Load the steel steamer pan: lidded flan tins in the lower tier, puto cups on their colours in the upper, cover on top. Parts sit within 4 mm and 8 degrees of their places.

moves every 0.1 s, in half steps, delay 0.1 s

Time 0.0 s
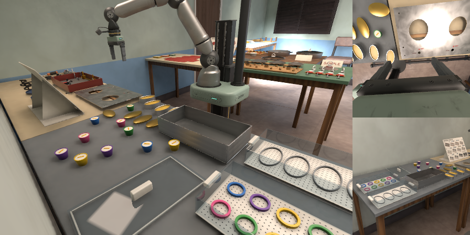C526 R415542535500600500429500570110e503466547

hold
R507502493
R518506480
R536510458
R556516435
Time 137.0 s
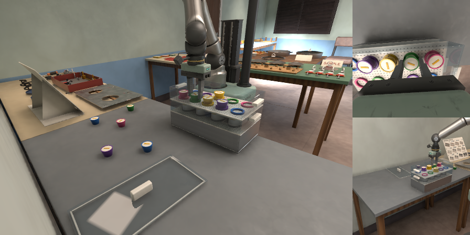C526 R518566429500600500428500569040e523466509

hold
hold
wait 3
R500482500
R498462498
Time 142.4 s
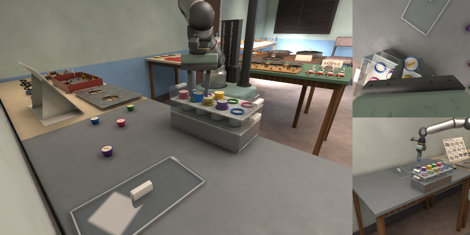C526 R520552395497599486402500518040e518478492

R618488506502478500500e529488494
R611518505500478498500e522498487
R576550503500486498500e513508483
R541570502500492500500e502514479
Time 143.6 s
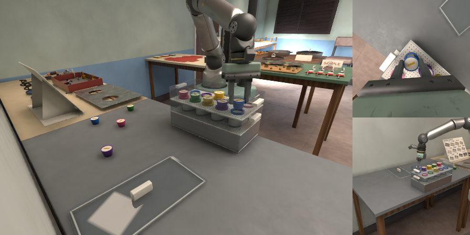C526 R551562396500599486400500498040e525477487

R500516500
R500516500
R500512500
R500508500
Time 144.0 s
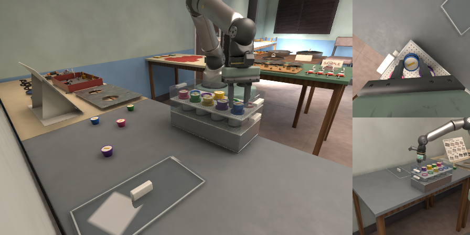C526 R551565396500599486400500498040e525478486

hold
hold
hold
R500500500500500500507
hold
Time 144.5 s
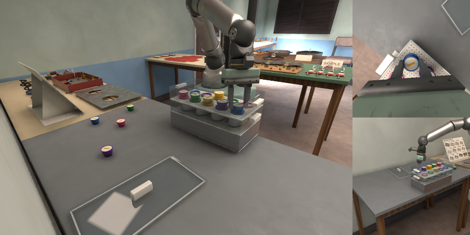C526 R551566397500599486400500498040e525478486

hold
hold
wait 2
R500482500
R496460503
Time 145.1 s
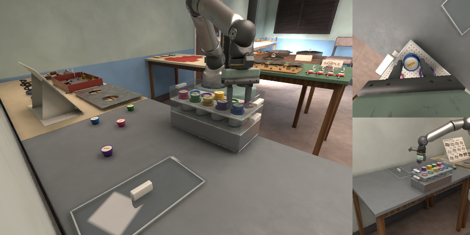C526 R551566397500599486400500498047e525478486

R480432514
R461416530
R439426551502500500500e485466566
R418452566504500499500
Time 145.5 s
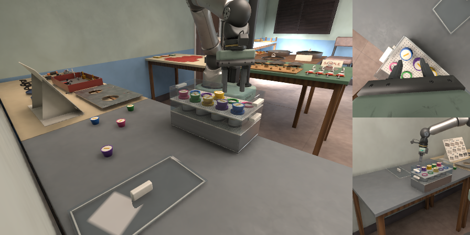C526 R546550401500599486400500498047e525473493

R405478573504500499500
R404492577504500499508
R404506577504500501500
R402514578504502501500e484488561
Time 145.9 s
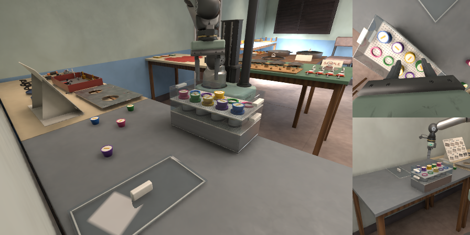C526 R524546418501599488400500498055e521466510

R404516577504502499500e481492557
R402516578506500499500e484494552
R404516577e485496548
R402518578504500501500e485498544
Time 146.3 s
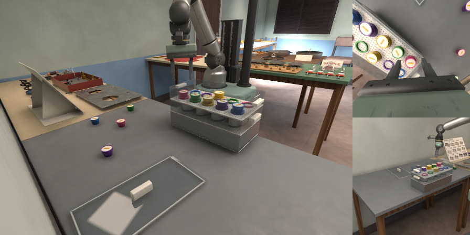C526 R503550435501600491400501498055e518464523

R402518580504500501500e484502540
R404516577504500501500e479506539
R404516577504502501500
R402516578504502501500
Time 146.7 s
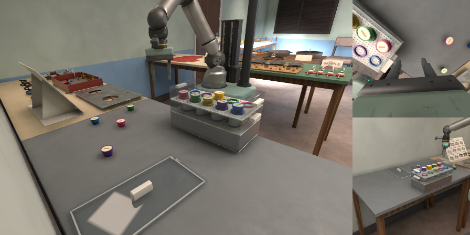C526 R481553452500600494400500498055e514464533

R402518578
R403520575504500499500
R405526575e457528531
R407536574504500501500e454532532
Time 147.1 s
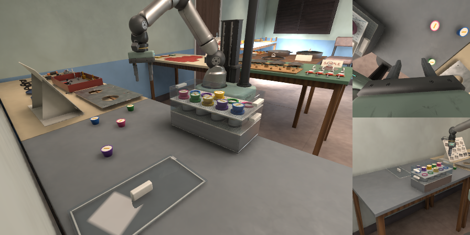C526 R459558469501600497400501499055e508467540

R411550572
R419566564502500502500
R433586553504500501500
R449598541
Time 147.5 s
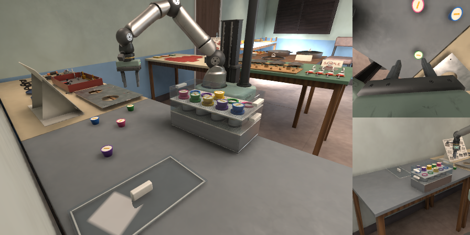C526 R440571484501600499400500499055e497475546

R468596523
R486586511e464540501
R496562503
R498536500
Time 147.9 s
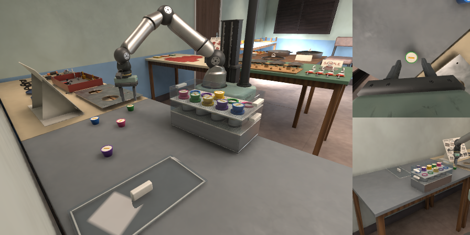C526 R434591488501600500400501499055e486486547

R500516500
hold
hold
hold
R500512500
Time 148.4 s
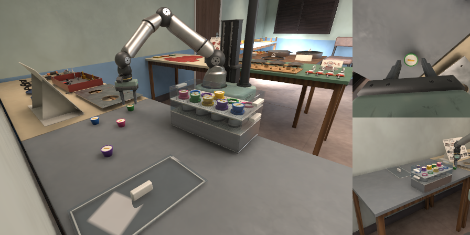C526 R434594488500600500400500499055e485488546

R500524500
R500526500
R500520500
R500512500
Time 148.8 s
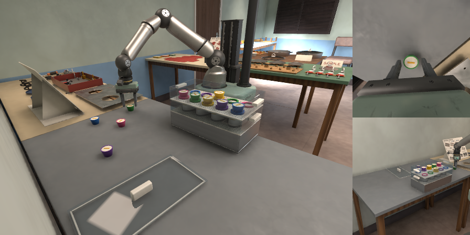C526 R433597488500600500400500499055e483490546

hold
hold
hold
R500500500500502500483
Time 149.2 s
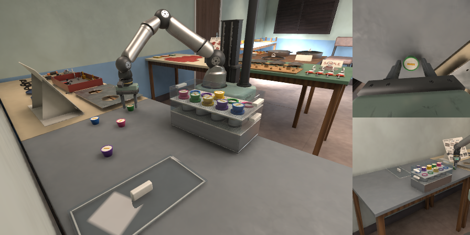C526 R434599488500600500400500499055e483490545

hold
R500500500500500500500
hold
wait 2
R500480500
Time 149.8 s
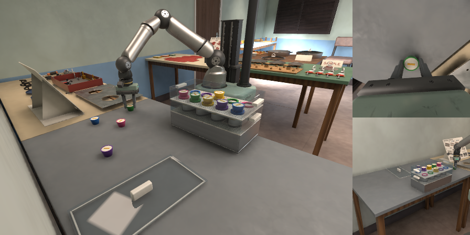C526 R434599488500600500400500499039e483490545

R502456500
R505422497
R511394494e541454512
R525382485e551448508
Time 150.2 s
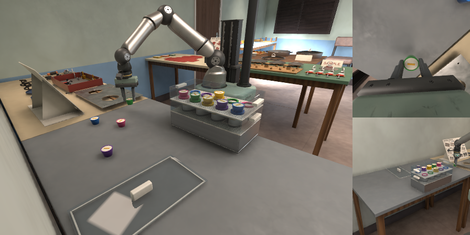C526 R434587488500600500400500499039e487485546

R540384477e557446498
R562396463e562446491
R579412455
R591434448
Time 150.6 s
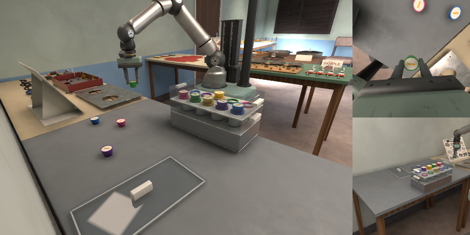C526 R443564483500600500400500499039e499473546

R602452442
R608468439
R609480436e548474476
R611486436500498498500e542480477
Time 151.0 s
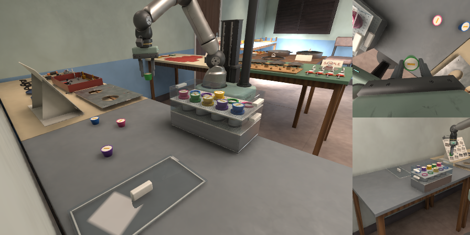C526 R466553471500600500400500499039e514464541

R612488438e541482473
R612488438e537486472
R611488436e531490471
R611488436e524494468
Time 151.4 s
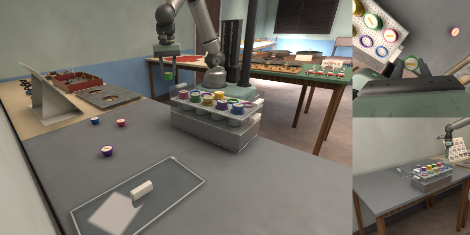C526 R494550455500600500400500499039e523460535

R611488436e517496466
R611488436e513500463
R611490436e506506458
R611496436e500510451
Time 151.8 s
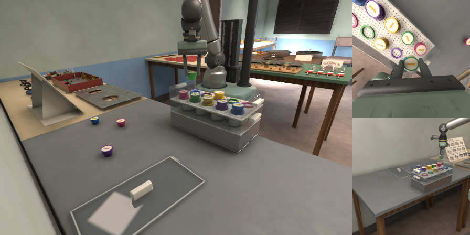C526 R519547441500600500400500499039e528459527

R611502436e496514442
R609514436e496520431
R604530440e497526425
R580552455e494528432
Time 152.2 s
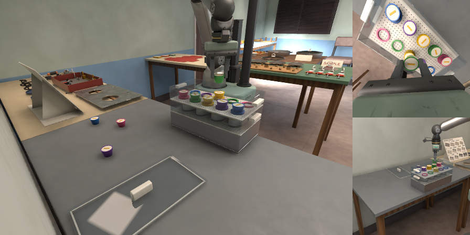C526 R544549427500600500400500499039e528462514

R553564471e493526444
R526554486
R507536496
R498518500
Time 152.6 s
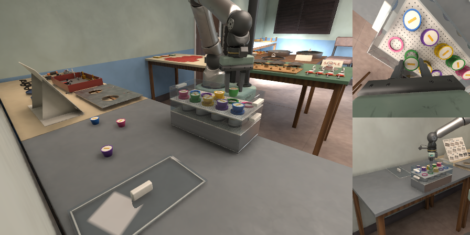C526 R554560422500600500400500499039e527468501

hold
hold
hold
R500506500500498500500
R500512500
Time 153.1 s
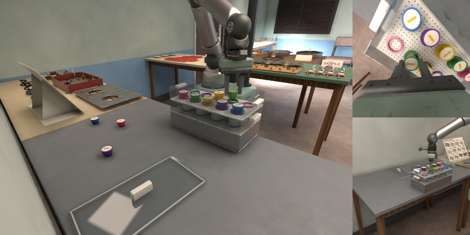C526 R554562422500600500400500499039e526468501

R500516500
R500514500
R500512500
R500508500
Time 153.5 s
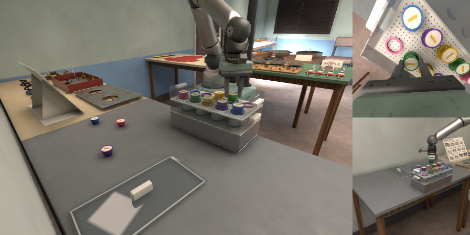C526 R554565422500600500400500498039e526469499

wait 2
R500500500
hold
R500500500500500500507
hold
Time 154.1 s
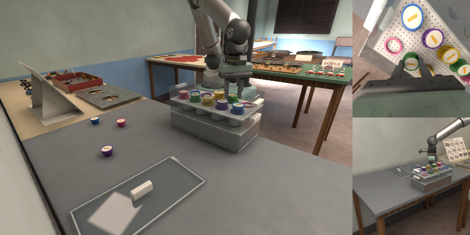C526 R554566422500600500400500498039e526469499

hold
hold
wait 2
R500482500
R493462497498502500500
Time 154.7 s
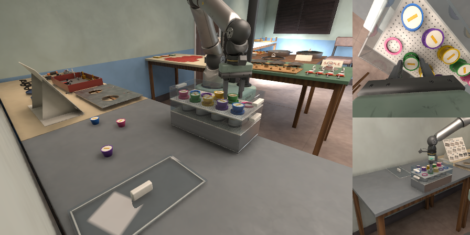C526 R554566422500600500400500498046e526469499

R465442489496508501500
R435434481494512499500
R406452472490518500500e479498525
R389478466488522502508e468510513
